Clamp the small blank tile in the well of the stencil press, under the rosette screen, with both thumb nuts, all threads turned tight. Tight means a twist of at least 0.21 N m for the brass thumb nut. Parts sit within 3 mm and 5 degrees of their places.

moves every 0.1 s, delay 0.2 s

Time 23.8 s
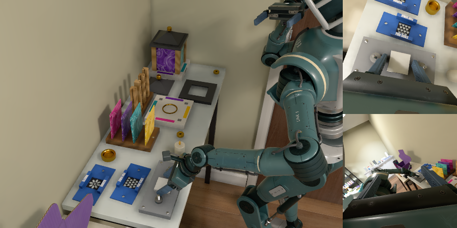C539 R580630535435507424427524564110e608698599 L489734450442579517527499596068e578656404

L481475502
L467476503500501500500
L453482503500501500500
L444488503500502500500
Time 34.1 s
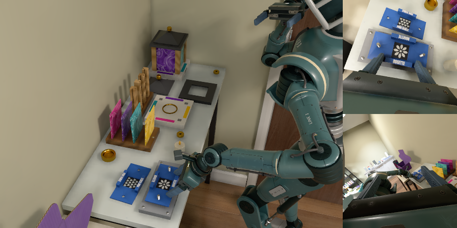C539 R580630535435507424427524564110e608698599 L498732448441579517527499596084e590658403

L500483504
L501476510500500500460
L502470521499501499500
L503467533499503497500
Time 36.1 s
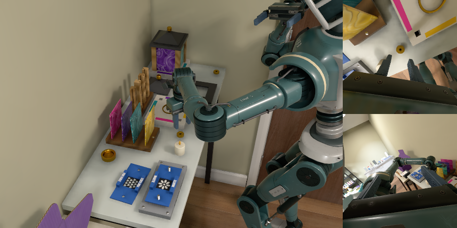C539 R580630535435507424427524564110e608698599 L507726513500600499586500552044e524660441

L500504500
hold
hold
hold
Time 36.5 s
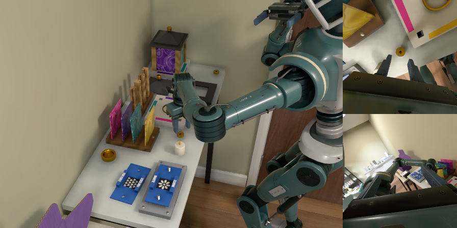C539 R580630535435507424427524564110e608698599 L507730513500600499586500552044e524661442

hold
L499502501
L498505502
L498509503
L497513503
L498515503
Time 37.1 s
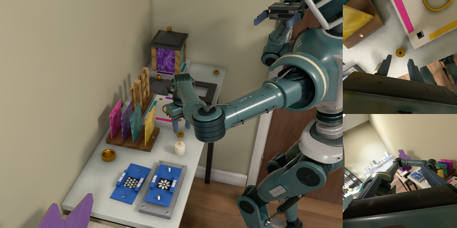C539 R580630535435507424427524564110e608698599 L507731514500600499586500552044e523661442

L499514503
L499512501
L499509500
L500506500
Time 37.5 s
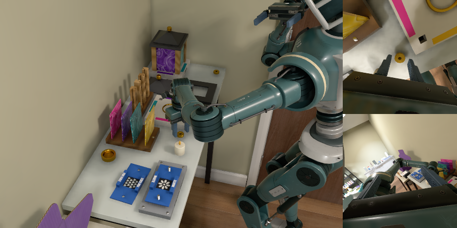C539 R580630535435507424427524564110e608698599 L506738515500600499586500552044e522664445

L500504500
hold
hold
hold
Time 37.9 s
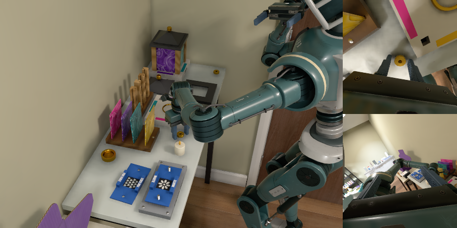C539 R580630535435507424427524564110e608698599 L506740515500600499586500552044e522664445

L500500501500500500474
hold
L500500500
hold
hold
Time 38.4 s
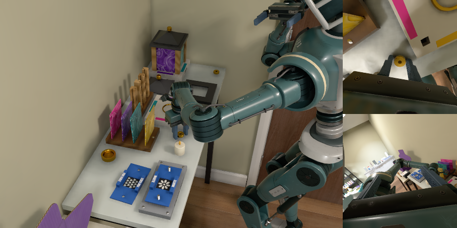C539 R580630535435507424427524564110e608698599 L506740515500600499586500552029e522664445

hold
L500499500
L500496500
L500491500
L500486500
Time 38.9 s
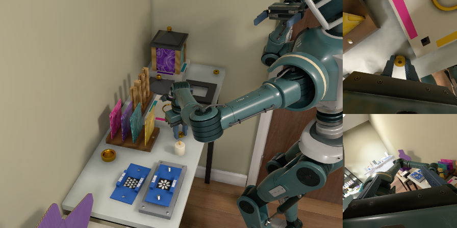C539 R580630535435507424427524564110e608698599 L506740515500600499586500552028e522664445

L500483500
L500483500
L500485500
L500490500
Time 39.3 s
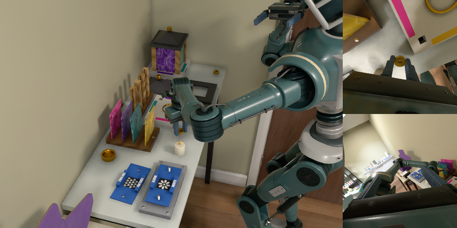C539 R580630535435507424427524564110e608698599 L506735515500600499586500552028e522663444

L500495500
L500498500
hold
hold
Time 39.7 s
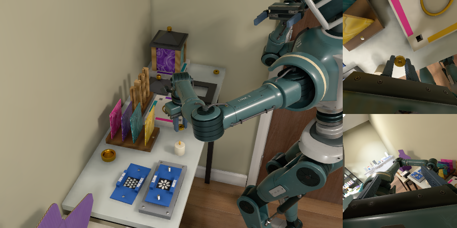C539 R580630535435507424427524564110e608698599 L506730515500600499586500552028e523662443

hold
L500493500
L500485499500499500500
L499476495500495500500
L498469488500488500500
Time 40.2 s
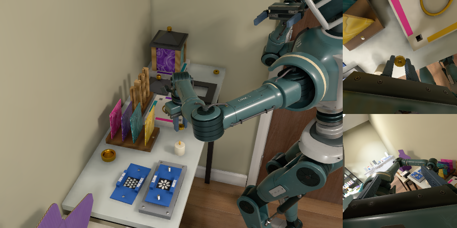C539 R580630535435507424427524564110e608698599 L506729515500600499586500552028e523661443

L496469477500476500500
L495475466500466500500
L494483457500457500500
L494491452499451500500
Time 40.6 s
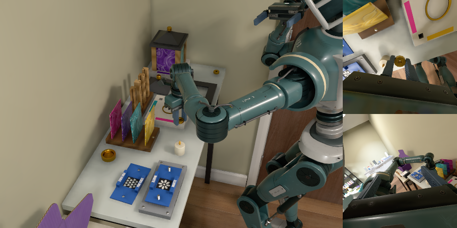C539 R580630535435507424427524564110e608698599 L505716508500600500569500572028e528657434

L493498452499449500500
L493504454499450500500
L494509458499454500500e525498478
L495514463499460500500e521500483
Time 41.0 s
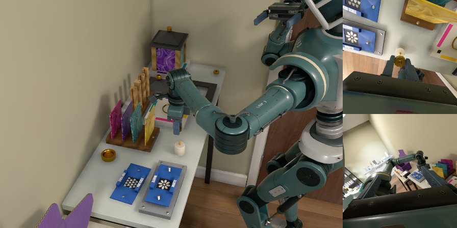C539 R580630535435507424427524564110e608698599 L502713488500600500505500600028e541655421

L496518470500469500500e516500487
L496519476500477500500e511499492
L497519481499483501500
L498517485499488501500
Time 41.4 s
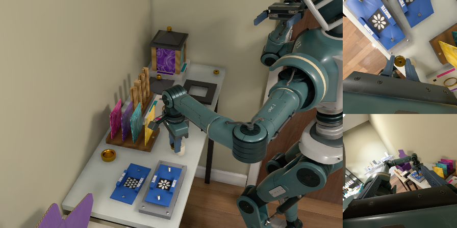C539 R580630535435507424427524564110e607698599 L500718474501600500456500590028e547655416

L499512490500493500500
L499507494500496500500
L499503498500498500500
hold
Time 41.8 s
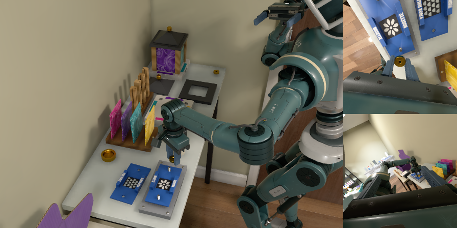C539 R580630535435507424427524564110e608698599 L499726467500600500439500579028e550654414

L500499500
hold
hold
hold
L500500500
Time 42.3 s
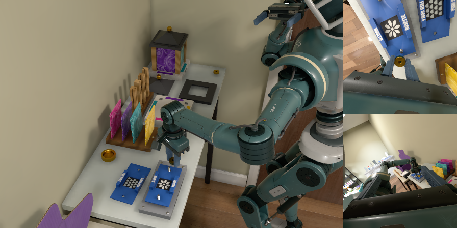C539 R580630535435507424427524564110e608698599 L499726467500600500438500578028e550654414

hold
L499501499
L497501498
L496501498
L496501497
L496502497
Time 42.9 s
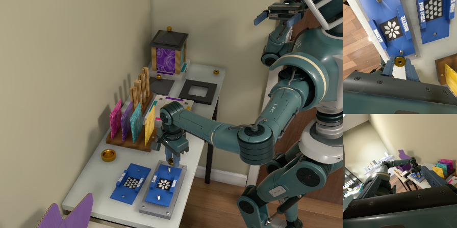C539 R580630535435507424427524564110e608698599 L498727466500600500438500578028e550654415

L496502497
L497502497
L497503497
L498504498
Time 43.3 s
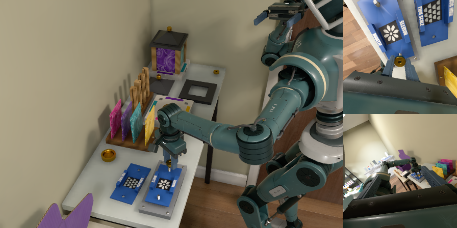C539 R580630535435507424427524564110e608698599 L496727465500600500438500578028e549654415

L499505500
L500505500
L500505500
L500505500
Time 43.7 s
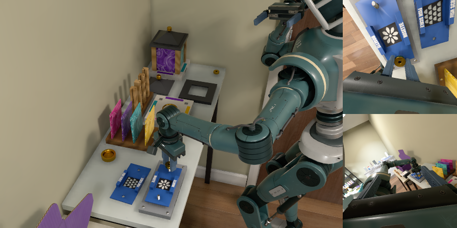C539 R580630535435507424427524564110e608698599 L496730464500600500438500578028e549654415

L500505500
L500503500
L500502500
hold
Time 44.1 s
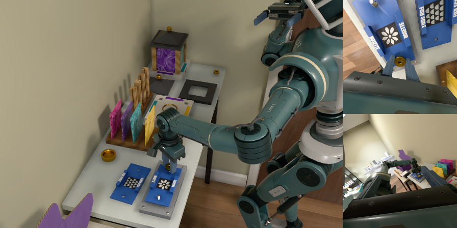C539 R580630535435507424427524564110e608698599 L495732464500600500438500578028e548654416

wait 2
L500501500500524500500
L500501500500548500500
L500501500501558500500
L500501500501560499500
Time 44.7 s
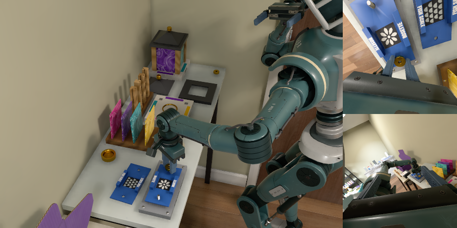C539 R580630535435507424427524564110e608698599 L495732464500600500449500586028e548654416

L500501500501560499500
L500501500501559500500e500502499
L500501501501559500500
L500501501501559500500
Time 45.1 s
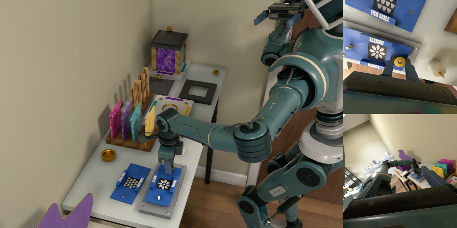C539 R580630535435507424427524564110e608698599 L495732464500600499532500595028e548653416

L500501501501560499500
L500501501501559499500
L501501501501559499500
L501501501501559499500e500503498
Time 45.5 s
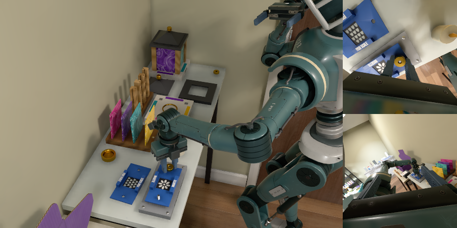C539 R580630535435507424427524564110e608698599 L495732464500600499597501526028e548653416

L501501501501559499500
L501501501501559498500
L501501501501559498500
L501501501501559499500
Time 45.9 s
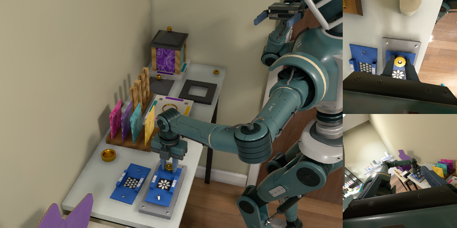C539 R580630535435507424427524564110e608698599 L495732464499600499582501443028e548654416

L501501501500559499500
L501501501500559499500
L501501501501559499500e499502500
L501501500501555499510
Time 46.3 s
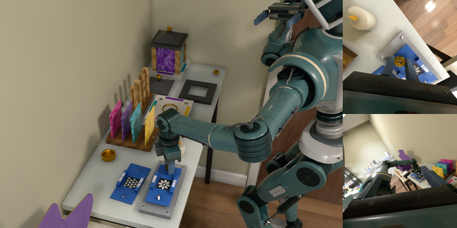C539 R580630535435507424427524564110e608698599 L495732464499600500509500400028e548653416

L501501500500535499509
L500501500500514500500
L500500500
hold
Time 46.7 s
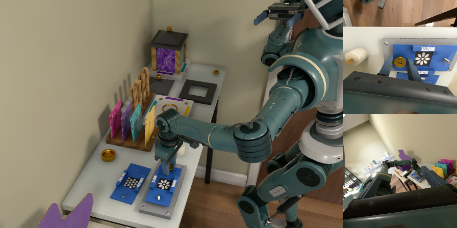C539 R580630535435507424427524564110e608698599 L496732464500600500449500414037e548653416

hold
hold
L500500500500475500500
L500500500500450500500
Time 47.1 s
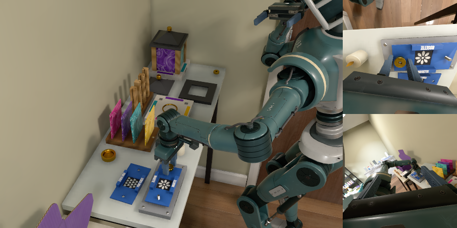C539 R580630535435507424427524564110e608698599 L496732464500600500447500415037e548653416

L500500500500441500500e499502500
L500499500500440500500
L500499500500440500500
L500500500499440500500
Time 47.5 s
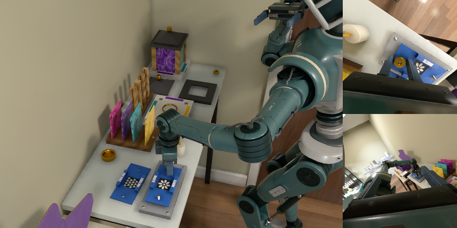C539 R580630535435507424427524564110e608698599 L496732464500600500513500401037e548653416

L500500500499441500500e499503499
L500500500500441500500
L500500500500440501500
L500500500500440500500
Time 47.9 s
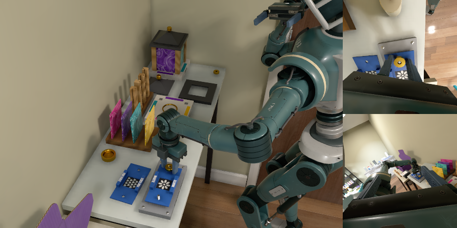C539 R580630535435507424427524564110e608698599 L496732464500600500585500447037e548654416

L500500500500440500500
L499500500499440500500
L500500500499440500500e499503499
L500500500500440501500
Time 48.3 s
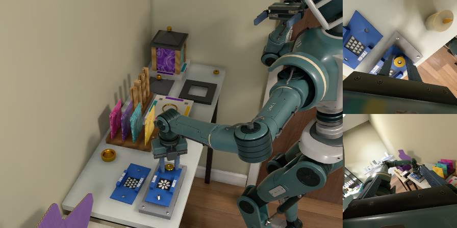C539 R580630535435507424427524564110e608698599 L495732464500600500591500542037e548653416

L500499500500440501500
L500499500500440500500
L500500500499440500500
L500500500499441500500
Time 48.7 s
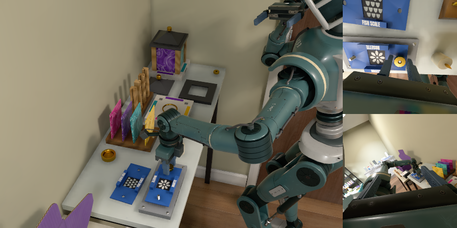C539 R580630535435507424427524564110e608698599 L495732464499600500535500594037e548654415

L500500500500441500500e499502500
L500500500500440500500
L500500500500440500500
L500500500499440500500
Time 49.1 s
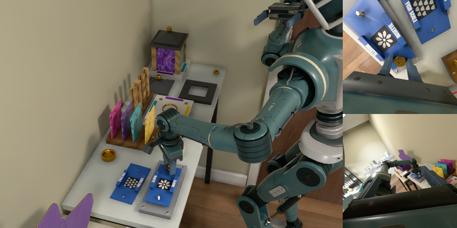C539 R580630535435507424427524564110e608698599 L495732464500600500450500586037e548654416

L500499500499440500500e500503499
L500500500500440501500
L500500500500440501500
L500500500500444500481
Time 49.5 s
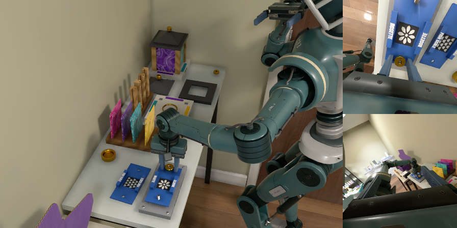C539 R580630535435507424427524564110e607698599 L495732464500600500400500504037e548654415

L500500501500464500500
hold
hold
hold
